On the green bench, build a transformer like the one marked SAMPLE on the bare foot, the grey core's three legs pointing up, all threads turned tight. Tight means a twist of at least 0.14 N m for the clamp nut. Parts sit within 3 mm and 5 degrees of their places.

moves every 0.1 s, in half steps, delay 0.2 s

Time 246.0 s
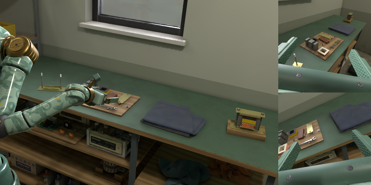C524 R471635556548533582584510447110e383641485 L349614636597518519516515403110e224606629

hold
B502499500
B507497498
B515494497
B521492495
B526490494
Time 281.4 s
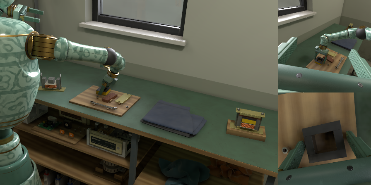C524 R448689679458590511525500597088e466609607 L369577660597518515512515402110e244573657

R500498497500500500460
R500498500500500500460
R500498500500500500490
R499498498500500500490
R499498498500500500490
hold
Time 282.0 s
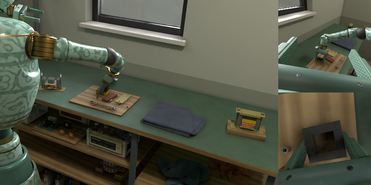C524 R448689679458590511525500597072e466609607 L369577660597518515512515402110e244573657

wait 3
R500474500
R496448501
R484422503501498502500
R470412501501494502500
R453408502501490502500e512450496
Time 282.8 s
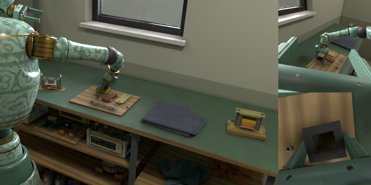C524 R448682679458590511525500597072e468604605 L370577660597518515512515402110e244573657

R438414504498490501500e504454505
R417436506498488501500e494468515
R403458507498488501500e486482527
R395480508501488502500e481492531
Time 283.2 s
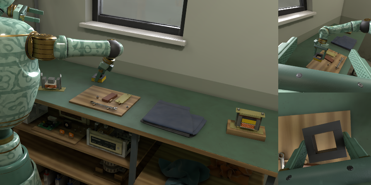C524 R438664680458590508518500598072e470595605 L370577660597518515512515402110e244573657

R393492507501490502500
R391496506501490502500
R391496506500490500500
R393496507500490500500
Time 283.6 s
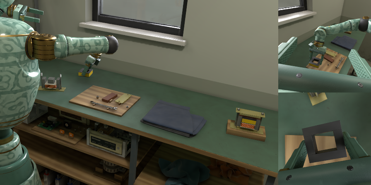C524 R418661681457590505511500599072e466594611 L370577660597518515512515402110e244573657

R391496509501488502500
R391496506500488503500
R394498506498490501500
R397500506500490500500
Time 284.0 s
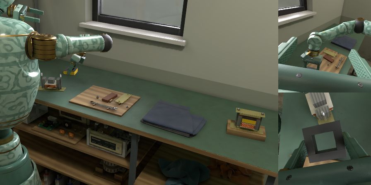C524 R392661682457590501502500600072e455596623 L369577660597518515512515402110e244573657

R404506506501490502500
R427524502501494502500
R453540502500496500500
R480544501
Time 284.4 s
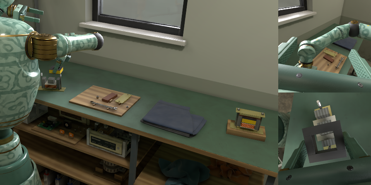C524 R373662683456590497495501600072e445597630 L369577660597518515512515402110e244573657

R494538499
R502522499
hold
R502496499
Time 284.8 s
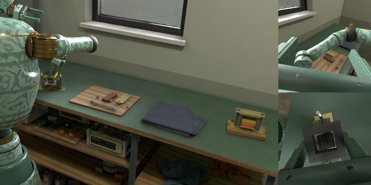C524 R367672683456590496493501600072e439603633 L369577660597518515512515402110e244573657

hold
hold
R502498499503500500500
R502500499
R500504497
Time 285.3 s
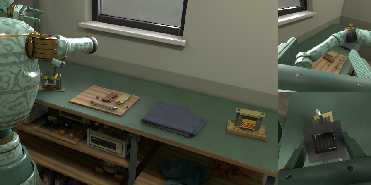C524 R367672683456590497494500600072e439603632 L369577660597518515512515402110e244573657

R500508497
R499514498
R500520500
R502522499
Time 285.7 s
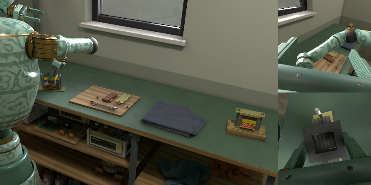C524 R367673683456590497494500600072e439604632 L369577660597518515512515402110e244573657

R502520499
R500516497
R500510497
R500504497
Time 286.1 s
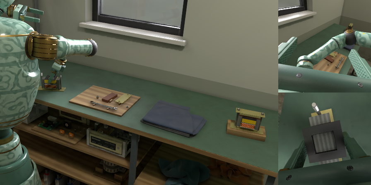C524 R367679683456590497494500600072e438607632 L369577660597518515512515402110e244573657

hold
hold
R499488498
R499476498
R500468500
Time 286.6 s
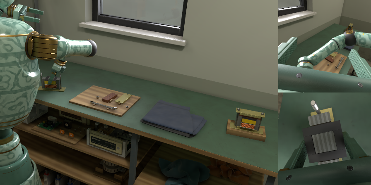C524 R367679683456590497494500600072e438607632 L369577660597518515512515402110e244573657

R500468500
R500472500
R500474500
hold
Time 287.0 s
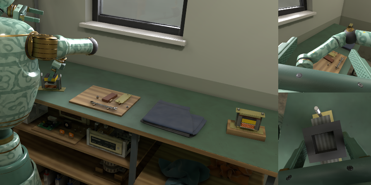C524 R367673683456590497494500600072e439604632 L369577660597518515512515402110e244573657

R499492498
hold
hold
R500498500
R500500500499500498500
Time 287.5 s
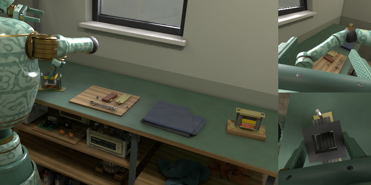C524 R367672683456590497494500600072e439603632 L369577660597518515512515402110e244573657

R502504499
R502506499
R502508499
R499508498
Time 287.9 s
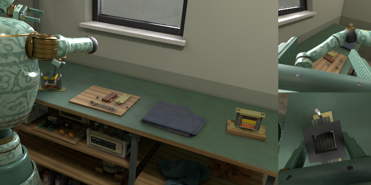C524 R367673683457590497494501600072e439603633 L369577660597518515512515402110e244573657

hold
hold
R502496499
hold
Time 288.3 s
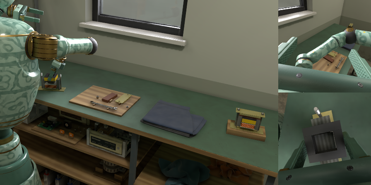C524 R367674683457590497494501600072e438604633 L369577660597518515512515402110e244573657

hold
R500502500
R502510499498500501500
R500516497
R499518498500500500500
R499516498
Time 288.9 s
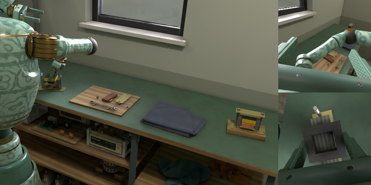C524 R367676683457590496494501600072e438605633 L369577660597518515512515402110e244573657

R500512500
hold
R502500499
hold
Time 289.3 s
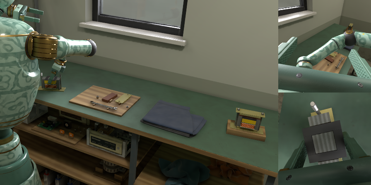C524 R367679683457590496494501600072e437607633 L369577660597518515512515402110e244573657

hold
R499500498500500500516
hold
hold
hold
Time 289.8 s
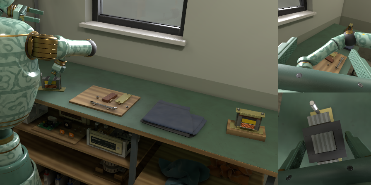C524 R367680683457590497493500600088e437607633 L369577660597518515512515402110e244573657

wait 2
R502472499500502500500
R503444497500506500500
R512430498500518500500
R522438495500532500500
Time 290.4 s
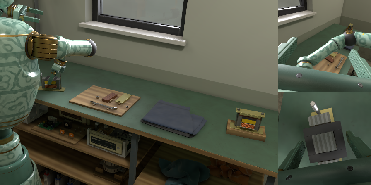C524 R367676683457590497495501600088e439604632 L369577660597518515512515402110e244573657

R532452492501538502500
R541466487501538502500
R549480484500536500500
R553492480500536500472e549484462
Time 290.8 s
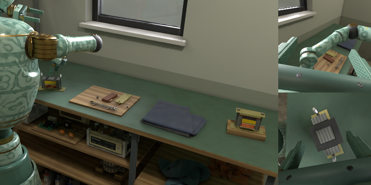C524 R372665682457590507517500598088e449598627 L369577660597518515512515402110e244573657

R558498479500538500500
R560498479500538500500
R561500476500538500500
R561500476500538500500
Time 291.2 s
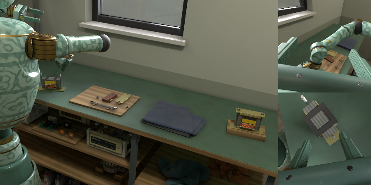C524 R383663679460590518540500591060e457596621 L369577660597518515512515402110e244573657

R561500476499538498500
R562500478499538498500
R560502479500536500500
R561502476500536500500
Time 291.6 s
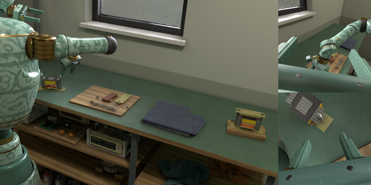C524 R396663674467590528564500576060e466595610 L369577660597518515512515402110e244573657

R561500476499538498500
R561500476499538498500
R561500476500538500500
R562500475500538500500
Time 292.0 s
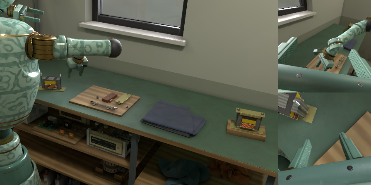C524 R411663669477590536585500553060e474595598 L369577659597518515512515402110e244573657

R562500475500538500500
R562500475500538500500
R562500475499538498500e514492457
R562500475499536498500e511488463
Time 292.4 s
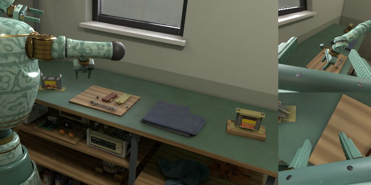C524 R424663665488590541596500527060e478596587 L369577659597518515512515402110e244573657

R562500475500536500500e508494462
R562500475500538500500
R564498474500538500500
R563500472499538498500
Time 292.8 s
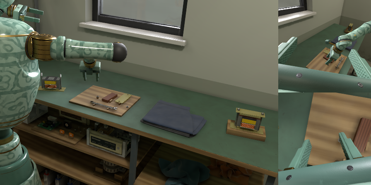C524 R436664661498591542600500503060e480594581 L369577660597518515512515402110e244573657

R561502474499538498500
R561504476500538500500
R560520485500534500500
R555538494499526498500
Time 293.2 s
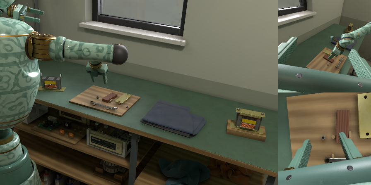C524 R451664655511591540596500472060e481594571 L369577660597518515512515402110e244573657

R536546507500514497500
R517540512
R505522509500502500500
hold
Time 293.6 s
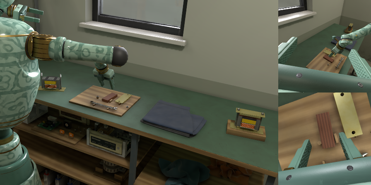C524 R460672655518591538590500457060e481597573 L369577660597518515512515402110e244573657

hold
hold
R503522503500498500496
R503546507
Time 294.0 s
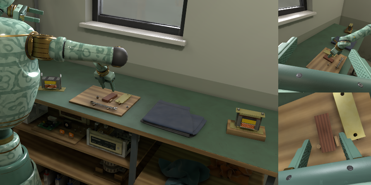C524 R461674656518591537590500456060e481597573 L369577659597518515512515402110e244573657

R506558511
R507554512502502499500
R507544512e493514526
R506532511
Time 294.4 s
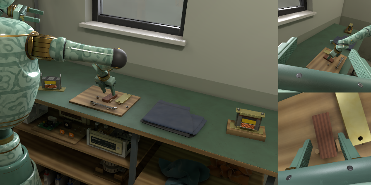C524 R462685658518591537590500456056e479601578 L369577660597518515512515402110e244573657

R503518507
R501506502
hold
R499498498500500500460
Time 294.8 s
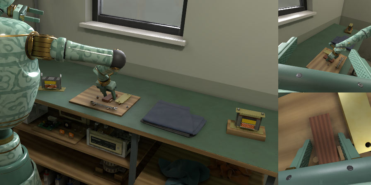C524 R462689660518591538590500456056e478603581 L369577660597518515512515402110e244573657

R500498500500500500460
R500498500499500498461
hold
hold
